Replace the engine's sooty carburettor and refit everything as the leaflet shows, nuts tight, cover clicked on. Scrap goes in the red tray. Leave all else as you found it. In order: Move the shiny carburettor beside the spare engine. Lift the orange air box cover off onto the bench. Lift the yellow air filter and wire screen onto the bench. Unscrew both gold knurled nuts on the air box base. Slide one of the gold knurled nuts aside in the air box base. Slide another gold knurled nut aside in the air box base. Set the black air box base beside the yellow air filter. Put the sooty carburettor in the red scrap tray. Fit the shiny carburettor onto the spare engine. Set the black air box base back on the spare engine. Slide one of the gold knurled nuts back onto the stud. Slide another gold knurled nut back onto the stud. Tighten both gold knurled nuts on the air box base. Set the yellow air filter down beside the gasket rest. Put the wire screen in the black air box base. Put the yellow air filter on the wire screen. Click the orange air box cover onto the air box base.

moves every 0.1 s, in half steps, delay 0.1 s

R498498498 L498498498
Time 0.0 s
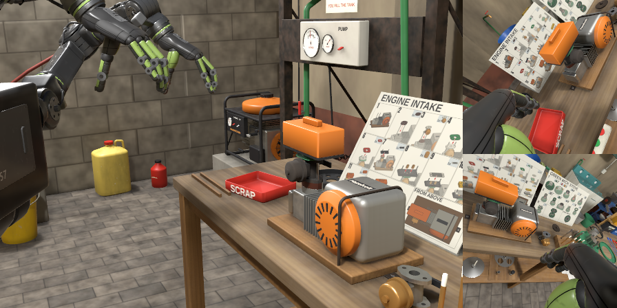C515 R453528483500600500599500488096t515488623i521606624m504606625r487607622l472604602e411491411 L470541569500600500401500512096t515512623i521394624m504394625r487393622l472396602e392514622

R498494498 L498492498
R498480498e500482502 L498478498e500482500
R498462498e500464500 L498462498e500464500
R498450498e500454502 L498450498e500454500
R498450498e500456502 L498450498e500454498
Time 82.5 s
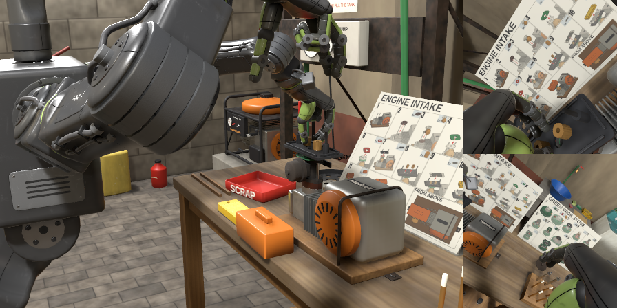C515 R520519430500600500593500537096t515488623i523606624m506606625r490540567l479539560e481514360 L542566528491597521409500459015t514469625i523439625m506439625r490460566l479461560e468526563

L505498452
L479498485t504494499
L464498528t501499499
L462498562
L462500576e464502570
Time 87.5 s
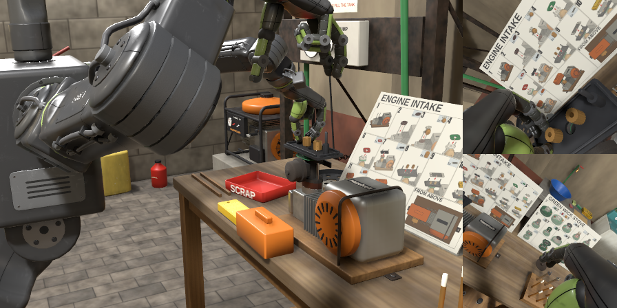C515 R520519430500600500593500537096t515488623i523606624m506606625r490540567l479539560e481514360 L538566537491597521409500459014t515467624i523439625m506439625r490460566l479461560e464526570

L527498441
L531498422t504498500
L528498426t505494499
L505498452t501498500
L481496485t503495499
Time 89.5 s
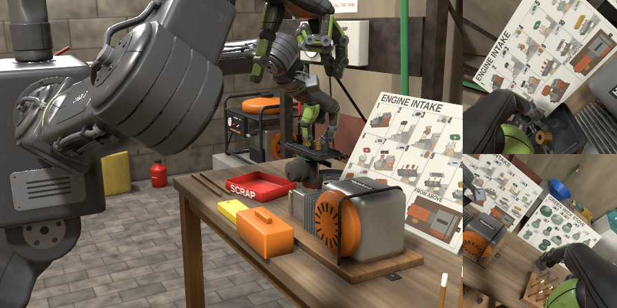C515 R520519429500600500593500537096t515488623i523606624m506606625r490540567l479539560e481514360 L541566524491597521409501459016t515467624i524435626m507437626r490460566l479461560e471526558

L464500572
L487498551
L513498521
L529498476e520492465
L531498442
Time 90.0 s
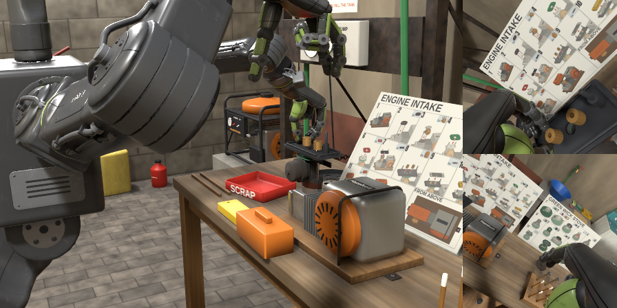C515 R520519430500600500593500537096t515488623i523606624m506606625r490540567l479539560e481514360 L539566536491597520409500459014t515468624i524439625m506439625r490460566l479461560e465527570

L532496424t503498500
L530498428t502496500
L505498452
L479498485
L464498528
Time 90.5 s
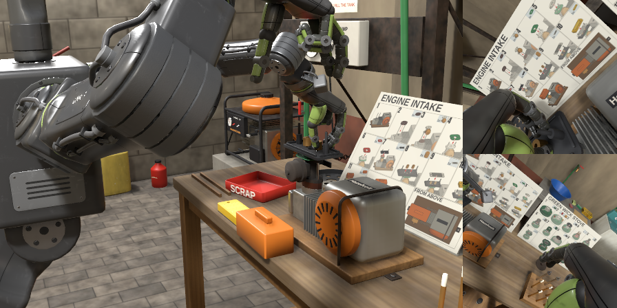C515 R520519429500600500593500537096t515488623i523606624m506606625r490540567l479539560e481514360 L544566519490597521409500459014t515468625i523439625m506439625r490460566l479461560e472526554

L462498562e472500560
L460500576e464502570
L464500574e464502562
L489500551
L513498521
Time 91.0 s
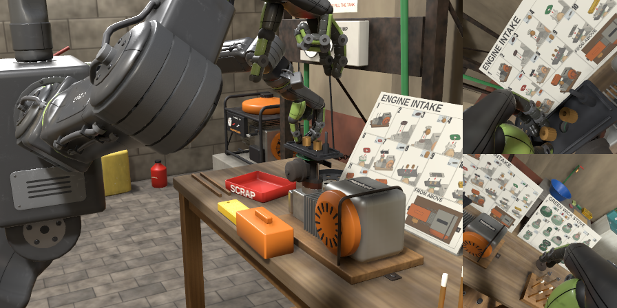C515 R520519430500600500593500537096t515488623i523606624m506606625r490540567l479539560e481514360 L536566535491597521409501459015t515467625i524435626m507438625r490460566l479461560e465526569

L527496476
L532498440
L534498424t503498499
L530498430
L503498452t501499500
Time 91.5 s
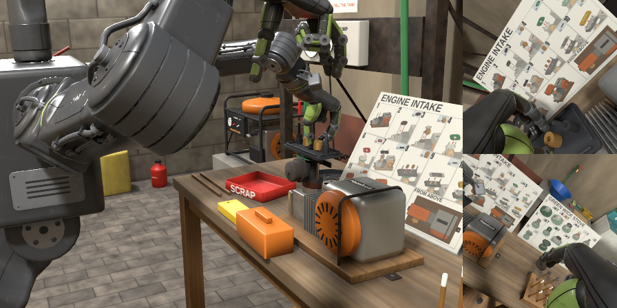C515 R520519429500600500593500537096t515488623i523606624m506606625r490540567l479539560e481514360 L544566524490597521409500459017t512471625i523439625m506439625r490460566l479461560e470526559

L479498483t503494499e500492498
L466498528t501498500
L462498562
L459500578
L464500574t500501500
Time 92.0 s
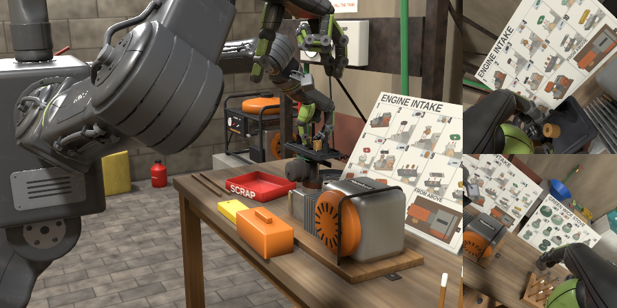C515 R520519430500600500593500537096t515488623i523606624m506606625r490540567l479539560e481514360 L539566528491597521409501459014t515467624i524437626m507438625r490460566l479461560e469526562

L489500551
L513498519
L527496476
L531498442e531492444
L532498426
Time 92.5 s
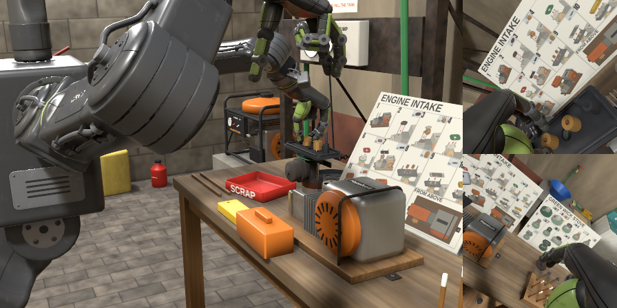C515 R520519430500600500593500537096t515488623i523606624m506606625r490540567l479539560e481514360 L540566533491597520409500459018t513472625i523439625m506439625r490460566l479461560e466527567

L530496430t501496499
L505498452t500498500
L479498483t503494499
L464498528t501499500
L462498562
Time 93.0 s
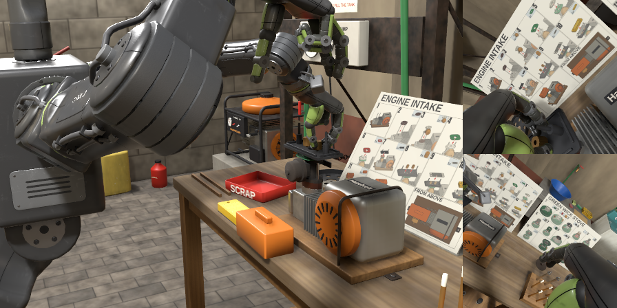C515 R520519429500600500593500537096t515488623i523606624m506606625r490540567l479539560e481514360 L543566520491597521409501459015t515467624i523439625m507436626r490460566l479461560e472526555

L460500576e466500566
L464500574
L489498551
L513498519
L527498476
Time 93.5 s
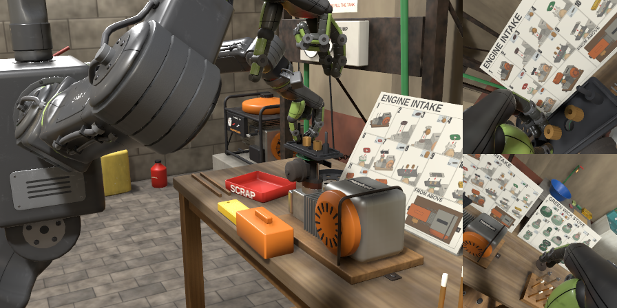C515 R520519430500600500593500537096t515488623i523606624m506606625r490540567l479539560e481514360 L537566537491597521409500459014t515467624i524438626m506439625r490460566l479461560e464527570

L531498442
L534498426
L530498430
L503498452e514494463
L479498483t504494499e500490498
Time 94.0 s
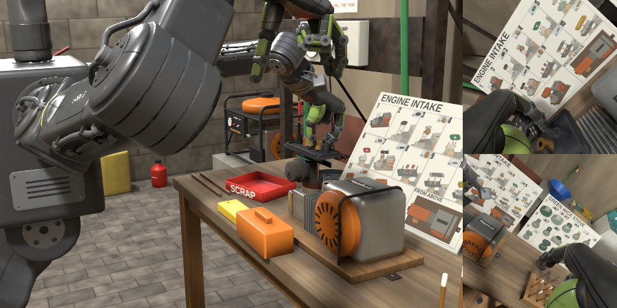C515 R520519429500600500593500537096t515488623i523606624m506606625r490540567l479539560e481514360 L545566521490597521409500459017t514471625i523439625m506439625r490460566l479461560e472527556

L466498528t501498500e484496537
L462498562
L467500580
L473498577
L485498547
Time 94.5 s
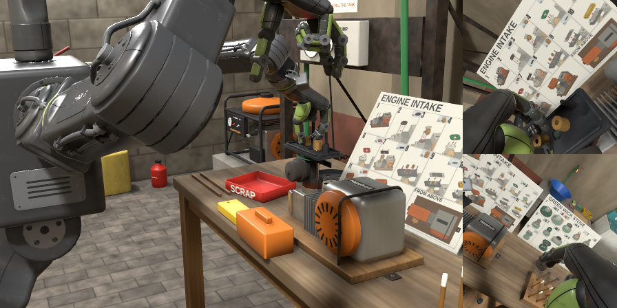C515 R520519430500600500593500537096t515488623i523606624m506606625r490540567l479539560e481514360 L538566533491597521409501459015t515468625i524439625m507438625r490460566l479461560e467526566

L495498516
hold
hold
hold
hold
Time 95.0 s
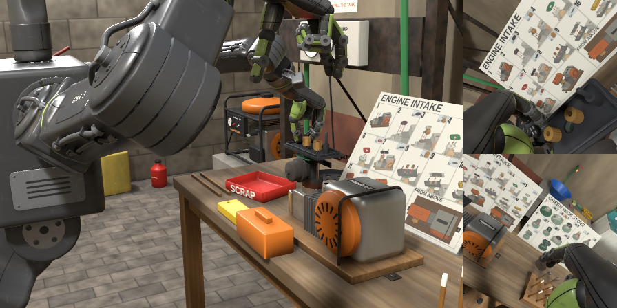C515 R520519429500600500593500537096t515488623i523606624m506606625r490540567l479539560e481514360 L537566536491597521409500459014t515468625i523439625m506439625r490460566l479461560e464527570

L496496500492500498500t500505500i500495500m500495500
L498496496484500493500
L498498494479500491500
L498498494479500491500
L498496494480500491500
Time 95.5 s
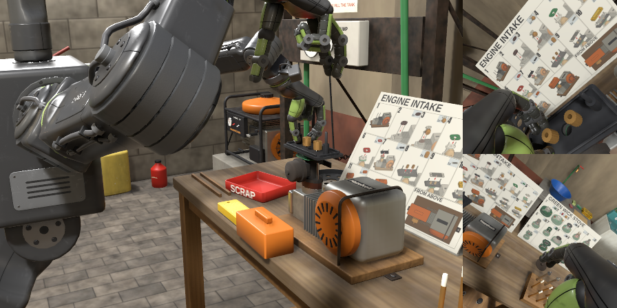C515 R520519430500600500593500537096t515488623i523606624m506606625r490540567l479539560e481514360 L537566535496600509409500459023t515472625i523434625m507434625r490460566l479461560e463529573

L498496496484500493500
hold
L496498500
hold
hold
hold
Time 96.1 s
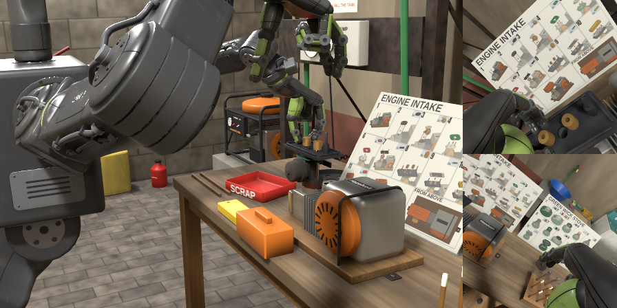C515 R520519429500600500593500537096t515488623i523606624m506606625r490540567l479539560e481514360 L538565533500600500409500459023t515472625i524434625m507434625r490460566l479461560e461531576

hold
hold
L498500500
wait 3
Lt500494500i500505500m500505500
hold
Lt500494500i500505500m500505500
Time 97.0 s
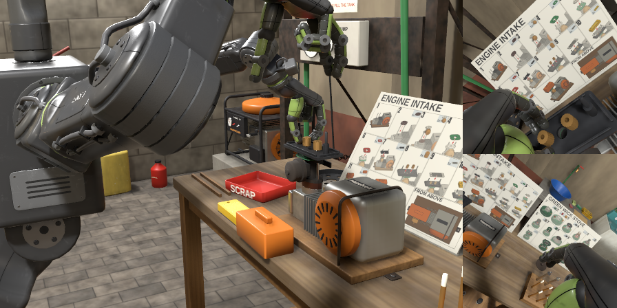C515 R520519430500600500593500537096t515488623i523606624m506606625r490540567l479539560e481514360 L538566533500600501409500459022t515471625i524435625m506435625r490460566l479461560e461531576

Lt500496500i500505500m500505500
Lt500495498i500503499m500502499l500500499
Lt501490496i499505498m500503498r500500498l500500497
Lt501486495i499506497m499505497r500500497
Ll501500497
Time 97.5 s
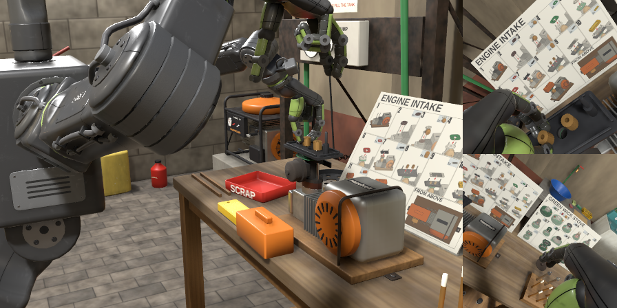C515 R520519430500600500593500537096t515488623i523606624m506606625r490540567l479539560e481514360 L538566533500600501409500459011t515466624i524440625m507440625r490460565l479461559e461531576

L498496502498494498500i499507498r500500497l501499497
L498496502498480498500r500500497
L498494502500470500500l500500498
L498494500500468500500r500500497l500500498e517484475
L498494502500474500500t502488496i498508497l500500498
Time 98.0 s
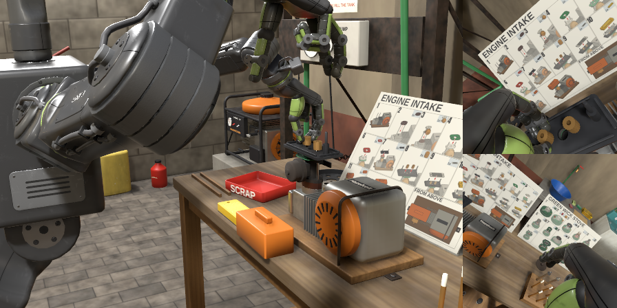C515 R520519430500600500593500537096t515488623i523606624m506606625r490540567l479539560e481514360 L538565533500600500415500447009t514464624i524439625m506441624r491460561l479460555e462531573

L498492502500484500500
L496492502500490500500r499499498l500499498
L496494502
L498494502500504500500
L498490504500514500500t503488497r500499499l500499499
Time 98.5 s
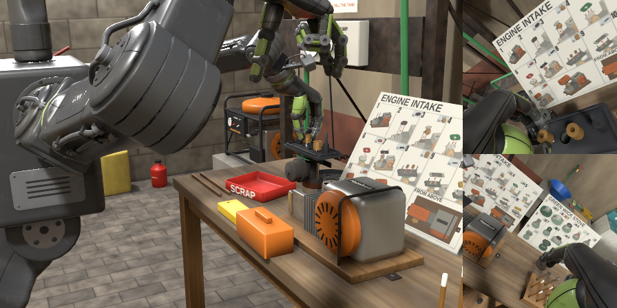C515 R520519430500600500593500537096t515488623i523606624m506606625r490540567l479539560e481514360 L538564533500600500424500435009t514464624i524439625m506441624r490460557l479459552e464529570

L497490510500520500500
L499494518500526500500
L499498520500528500500i498509497r500498499
L499498518500524498500
L499504512500516498500
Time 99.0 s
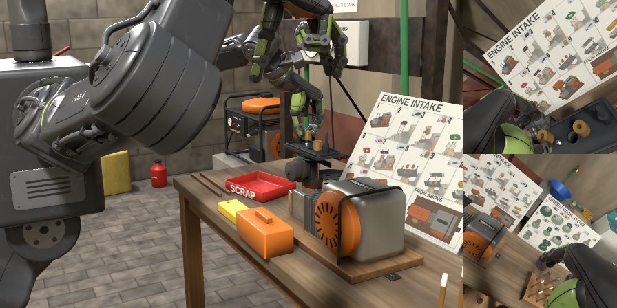C515 R520519430500600500593500537096t515488623i523606624m506606625r490540567l479539560e481514360 L538563536500600500413500451009t515464624i524439625m506441624r490458556l478458551e461529575

L498512508500508500500
L498516504500504500500
L498514502
L498508502
L496502502
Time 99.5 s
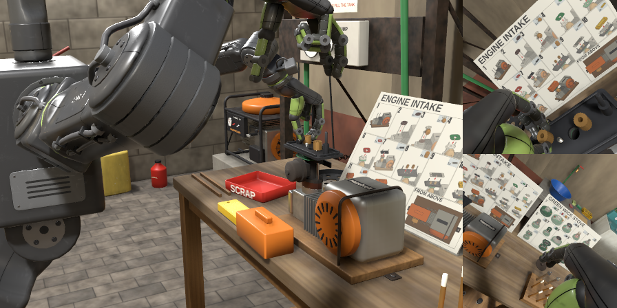C515 R520519429500600500593500537096t515488623i523606624m506606625r490540567l479539560e481514360 L538566538500600500409500459009t515464624i524439625m506441624r490457556l478458551e459532578

hold
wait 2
Lt501494498i499505499m500502500
L498496502t500501500i500501500m500501500
Lt500502500i500498500m500498500
Lt500504500i500496500m500496500
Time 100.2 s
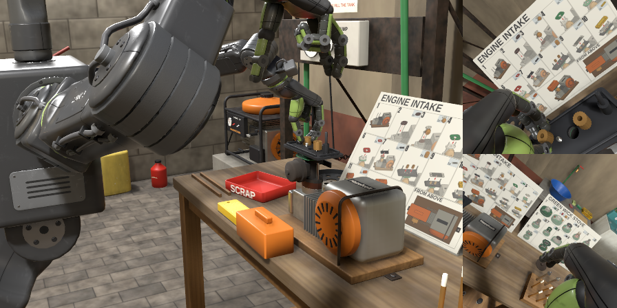C515 R520519430500600500593500537096t515488623i523606624m506606625r490540567l479539560e481514360 L538567538500600500409500459010t515465624i524439626m506441625r490457556l478458551e459532578

Lt500508500i500492500m500491500r500501502l500501501
L498496496i500493500m500492501r500503503l500502505
L501494480i500496500m501496501r500502506l500501504
L506492462i500501500r500501504l501502504
L507492452i500501500l501501504
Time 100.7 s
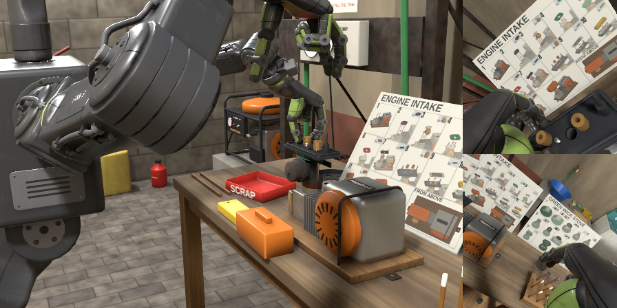C515 R520519430500600500593500537096t515488623i523606624m506606625r490540567l479539560e481514360 L539566536500600500409500459027t515474624i524431625m506432625r490460559l478460554e460532577

L505496450i500501500r500500502l501501504
L507498456r500500502e522494467
L508498468r500500502e515492475
L505498482r500500502l500500501
Lr500500502
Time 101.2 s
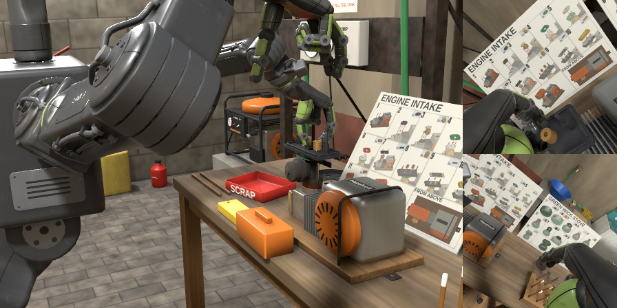C515 R520519429500600500593500537096t515488623i523606624m506606625r490540567l479539560e481514360 L542566524500600500409500459027t515474624i524432625m507433625r490460563l479461559e466530568

Lr500500502
hold
Lt500495500i500505500m500505500
hold
Lt500495500i500505500m500506500
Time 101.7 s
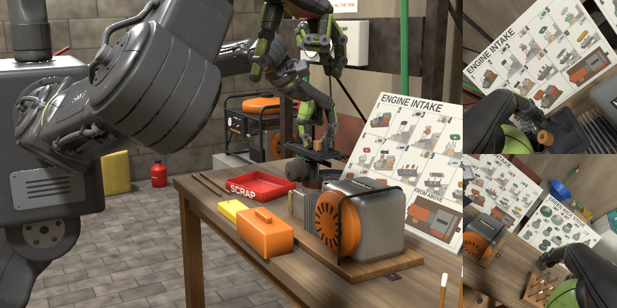C515 R520519430500600500593500537096t515488623i523606624m506606625r490540567l479539560e481514360 L542566523500600500409500459025t515474624i524433625m507434626r490460566l479461560e466530568

Lt500496500i500506500m500506500
Lt500496500i500505500
Lt500496500m500501500
Lt501498499i499502499m500502499
Lt501493497i499504498m499505497r500500498l500499498
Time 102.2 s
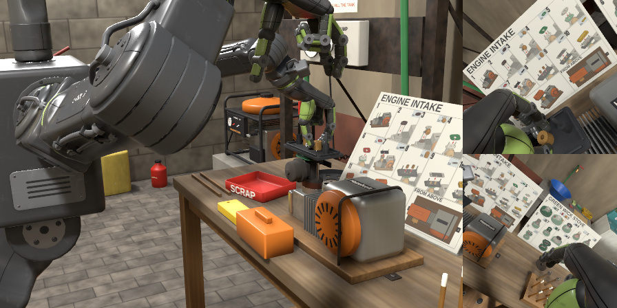C515 R520519430500600500593500537096t515488623i523606624m506606625r490540567l479539560e481514360 L542566523500600500409500459012t515467625i524440626m507440626r490460566l479461560e466530568

Lt501490497i499506498m499507497r500500497l501500497
Lt501493498i499505498m500505498l501500497
L496496502498498500500t500493498i499506498r500500497l501499497
L496496502498488500500r500500497l501500497
L496494502500474500500t500492497m500505498l500500498
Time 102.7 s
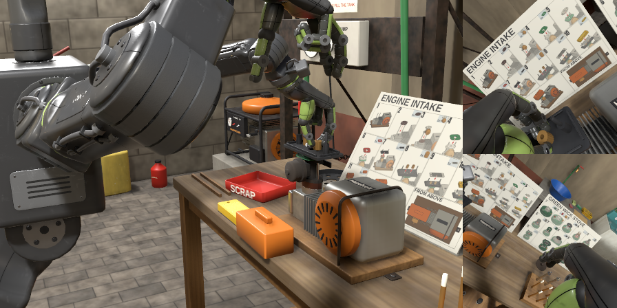C515 R520519430500600500593500537096t515488623i523606624m506606625r490540567l479539560e481514360 L542566523500600500409500458009t515465624i524440625m506441625r490460562l479461556e466530568

L496494500502468500500r500500497l500500498
L498494500500470500500t500490497i499506498m499506498l500500498
L498492502500478500500r499499497l500499498
L496492502500488500500
L496494502500494500500t501489497i499507498m500506497l500499499
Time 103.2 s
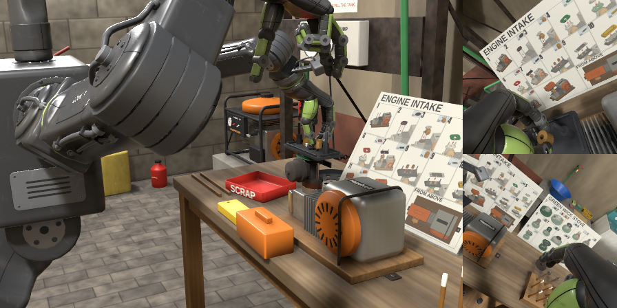C515 R520519429500600500593500537096t515488623i523606624m506606625r490540567l479539560e481514360 L542565523500600500422500437009t515465623i524441625m506442625r490460558l479460553e469529562

L498494502500500500500
L500490500500508500500t501488496r500499499l500499499
L504488498500516500500i498506498
L508492494500524500500r500499499l500499499
L510496493500528500500r500498499
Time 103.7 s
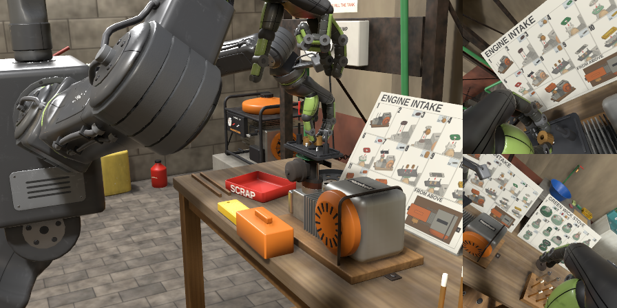C515 R520519430500600500593500537096t515488623i523606624m506606625r490540567l479539560e481514360 L543563523500600500420500440009t515465624i524441625m506442625r490458557l478459551e469528562

L510498495500526500500
L508500496500520498500
L504508498500512498500e498500504
L500516498498506500500
L498516500
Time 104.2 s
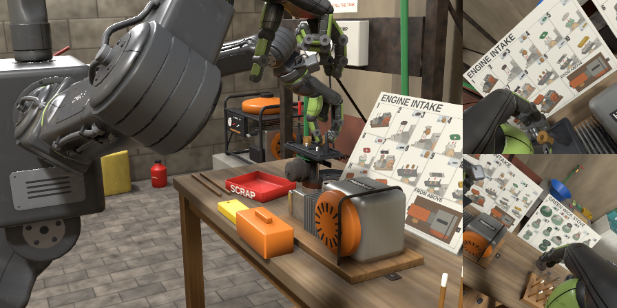C515 R520519430500600500593500537096t515488623i523606624m506606625r490540567l479539560e481514360 L546564521500600500409500458009t515465624i524441625m506442625r490457556l478458551e468529564

L498512502
L498504502
hold
L496498500
hold
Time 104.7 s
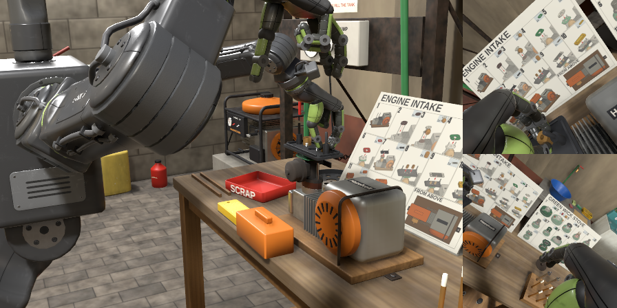C515 R520519430500600500593500537096t515488623i523606624m506606625r490540567l479539560e481514360 L546567521500600499409499459009t515465624i524441625m506442625r490457556l478458551e468530564

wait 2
Lt500494498i499503499m500503499
L498496502t500499500i500501500m500501500
Lt500502500i500498500m500498500
L496494502t500504500i500496500m500496500
L496480500t500510500i500489500m500487500r500501502l500501501
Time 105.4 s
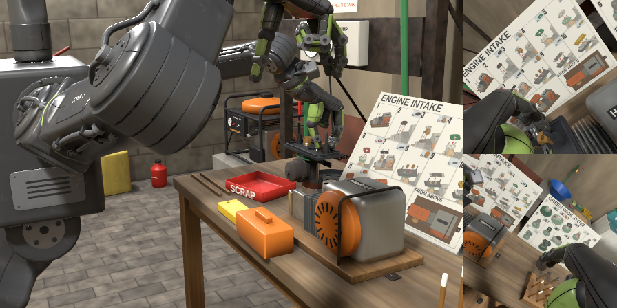C515 R520519430500600500593500537096t515488623i523606624m506606625r490540567l479539560e481514360 L546567521500600499409499459011t515467624i524440625m506441625r490457556l478458551e468530564

L498464502t500523500i500476499m500475499r500504504l501503503
L498452502t500531501i500469500m500468500r500501505l500501504
L496446502t500523500i500477500m500477500r500501503l500501503
L496452504r500499505l501500505
L492464508
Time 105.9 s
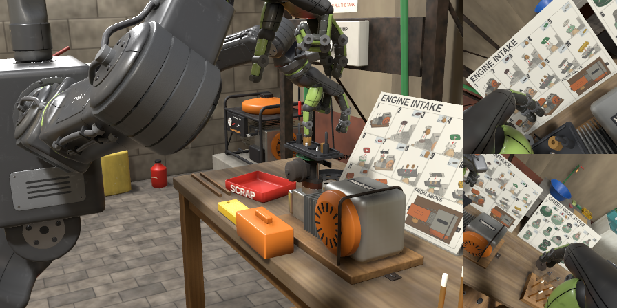C515 R520519430500600500593500537096t515488623i523606624m506606625r490540567l479539560e481514360 L546557521500600499409499459074t514497625i524408626m506408626r490459560l478460555e469526563

L483478519502500498500l501500504
L474490533r500500502l500500502
L472500534
L474504529500500498500r500501501
L485502515r500501501e489500517
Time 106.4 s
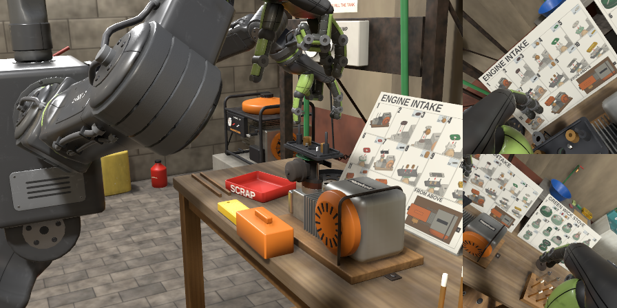C515 R520519430500600500593500537096t515488623i523606624m506606625r490540567l479539560e481514360 L542553527501600500409501459080t515500624i524406625m506406625r490459565l479461559e465524568

Le498492502
L498498500
hold
L496500502
L496516502
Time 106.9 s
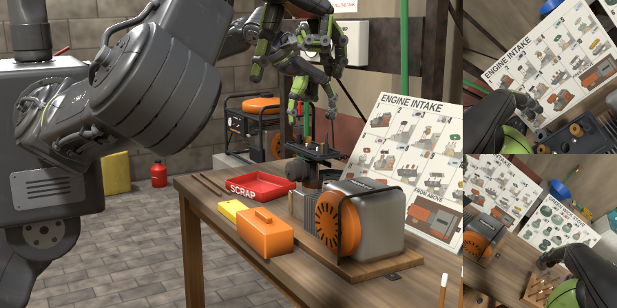C515 R520519429500600500593500537096t515488623i523606624m506606625r490540567l479539560e481514360 L540553528501600501409502459080t515500624i524406625m506406625r490460566l479461560e464524571

L496534502
L496548500500502500500
L496554500
L498546500
L498536500
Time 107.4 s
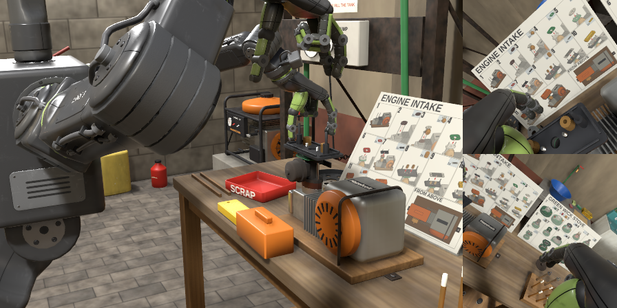C515 R520519430500600500593500537096t515488623i523606624m506606625r490540567l479539560e481514360 L540563528501600501409501459080t515500624i524406625m506406625r490460566l479461560e463530572

L496526500500502500500
L496520502
L496510502
hold
hold
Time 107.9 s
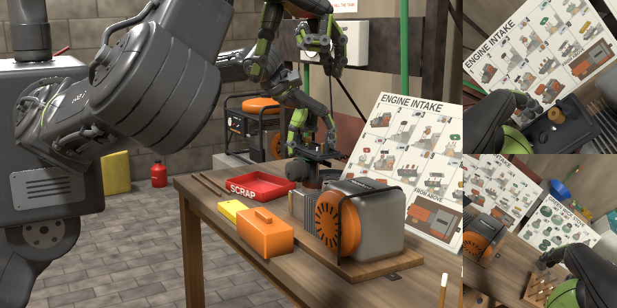C515 R520519430500600500593500537096t515488623i523606624m506606625r490540567l479539560e481514360 L540571528501600501408501460080t515500624i524406625m506406625r490460566l479461560e463534573

Rt500505501i500493501m500495500 Lt500494500i500506500m500506500
Ri500492501 Li500510500m500510500
Rm500495500 Li500505500m500505500
Rt500505500m500495500 Lt500495500i500499500m500505500
Rt500506501i500498500m500498500r500501499l500500499 Li500501500m500501500
Rt500503500i501500500m500497500 Lt501493500i499504500m500503499r500500498l500500498
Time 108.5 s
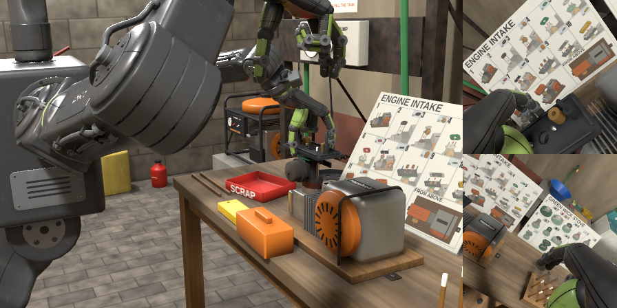C515 R520519430500600500593500537090t515494624i523598625m506600625r490540567l479539560e481514360 L540571528501600501408501460067t515494624i524411625m506412625r490460566l479461560e463534573

Lt501489500i499507500m500506499r500500497
Rt500499500 Lt501489500m500507499l501500497
R498498504l500500501 L498496502t501487499i500509500m500509499r500500497
R501504522500506500500 L498484502r500500497l501499498
R506512542500512500500 L498470502t500487499r500500497l500500498
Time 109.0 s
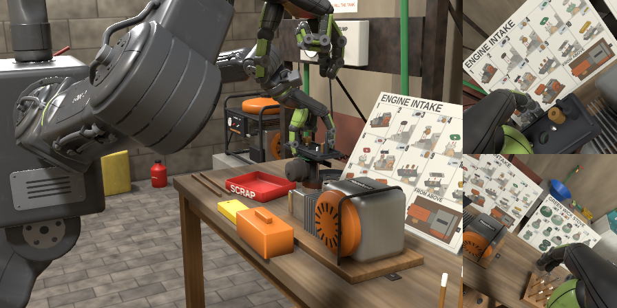C515 R520519430500600500593500536086t515496624i524597625m506597625r490540566l479539560e481514360 L540570528501600501408501460063t515491624i524413625m506413625r490460562l479461556e463534573

R510520565500516500500 L496462502r500500497l500500498
R511528581500520498500 L494462504i499507500l500500498
R515532589500524498500 L479466511r500499497l500499498e494478508
R517534593500526500500 L461476520e478482527
R514536595500524500500 L436484530i500507500l500499498
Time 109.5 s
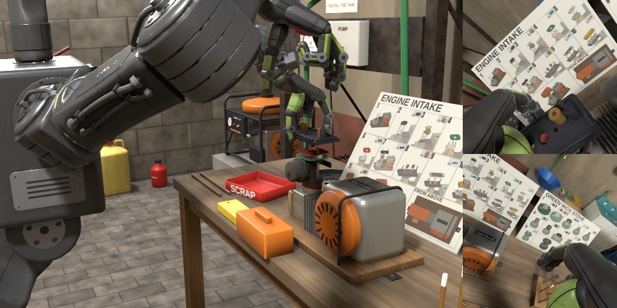C515 R524527450500600500598500518086t515496625i524597625m506597625r490541566l478539560e490505371 L537562530501600501408501460063t515492624i524413625m506414625r490459558l479460553e462529573

R515536593500524498500e541458589 L418490539498498500500r499499498
R515534593500526498500 L407506543
R515534593502526498500 L405522545
R517536593502524498500 L411542541r500498499l500499499
R519536591500524498500 L422560536
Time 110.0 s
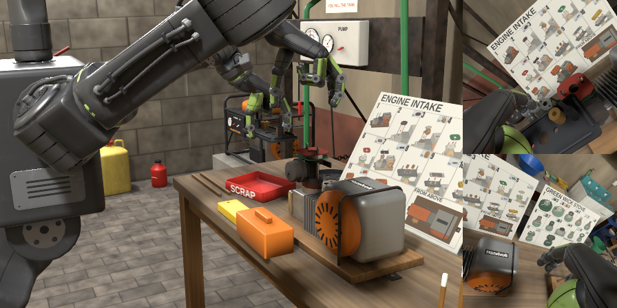C515 R529538476500600500600500494086t515496625i524597625m506597625r490541566l478539560e502495397 L515564540502600500409502459063t515492624i524413625m507414625r490458556l478459551e448531588

R517536591500526498500 L436578528
R517536589500526498500 L449588521e448542527
R517536589502524498500 L461596514500500502500e461542516
R517538589502524498500 L473600508e469546510
R517538587500524498500 L482598505e478548503
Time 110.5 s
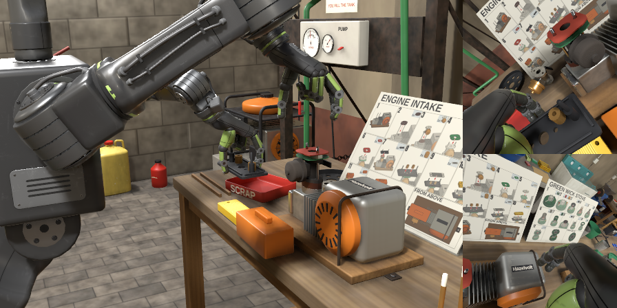C515 R534548502501600499596499471086t515496625i524597625m506597625r490541566l478539560e507494429 L501588547501600501409501459063t515492624i524413625m507414625r490457555l478458551e432542598

R517536587500524498500 L490588501e484542501
R517534581502524498500 L494568500e492530498
R514530573502520498500e482554597 L496548498
R511524555502516498500e487560577 L498532496
R508518537502512500500e489552555 L498520496
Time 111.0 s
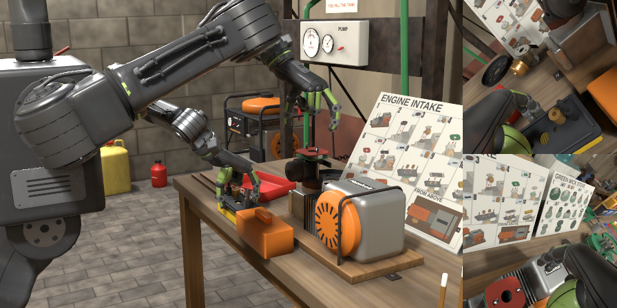C515 R539558525501600499587499451086t515496625i524597625m506597625r490541566l478539560e504505459 L499608548501600501409501459063t515492624i524413625m507414625r490457555l478458551e429552597

R503508516 L500506496
L498500496
R498498496500500498500
hold
hold
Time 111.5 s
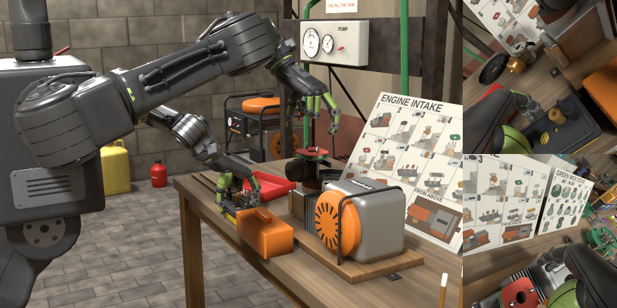C515 R540560529501600499585499447086t515496625i524597625m506597625r490541566l478539560e502511466 L499610548501600501409501459063t515492624i524413625m507414625r490457555l478458551e429554597

hold
R498498496 L500496496
R498496494 L500496494
hold
hold
hold
